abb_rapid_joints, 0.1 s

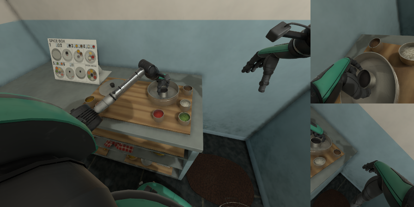R joints 101 39 -84 93 -104 67 -148, 581 -80 255, 0 0 -100, 91 42 0, 96, tips 15 -12 123, 21 106 124, 4 106 125, -13 107 122, -28 104 102. L joints 35 38 -20 91 40 -70 7, 589 287 56, 0 0 -100, -98 18 0, 39, tips 15 -9 124, 15 -82 125, 6 -45 63, -10 -42 56, -22 -42 51. Torso joints 271. Base. Camera 113 42 505, 57 38 -73, 50 -86 -5
T_ROB_R: MoveAbsJ [100.5,39.4,-83.6,93.3,-104.2,67.3,-147.8], vmax, fine, tool0;
T_ROB_R: g_MoveTo 96.0;
T_ROB_R: Set_thumb [15.0,-12.0,123.1];
T_ROB_R: Set_index [21.1,105.6,124.2];
T_ROB_R: Set_middle [4.0,106.3,125.3];
T_ROB_R: Set_ring [-12.5,106.7,121.6];
T_ROB_R: Set_little [-28.1,104.4,102.2];
T_ROB_L: MoveAbsJ [34.5,38.4,-20.3,91.3,40.3,-69.8,7.0], vmax, fine, tool0;
T_ROB_L: g_MoveTo 39.3;
T_ROB_L: Set_thumb [14.9,-9.0,124.4];
T_ROB_L: Set_index [14.6,-82.1,125.2];
T_ROB_L: Set_middle [6.2,-44.6,62.7];
T_ROB_L: Set_ring [-10.0,-42.3,56.1];
T_ROB_L: Set_little [-21.8,-41.7,50.6];
Set_torso [271.1];
Set_base [0.0,0.0,0.0];

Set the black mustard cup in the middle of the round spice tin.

T_ROB_L: g_MoveTo 41.2;
T_ROB_L: Set_thumb [15.9,-8.7,124.4];
T_ROB_L: Set_index [14.6,-84.4,125.2];
T_ROB_L: Set_middle [6.2,-43.6,67.7];
T_ROB_L: Set_ring [-10.0,-42.3,59.1];
T_ROB_L: Set_little [-21.8,-39.7,54.6];
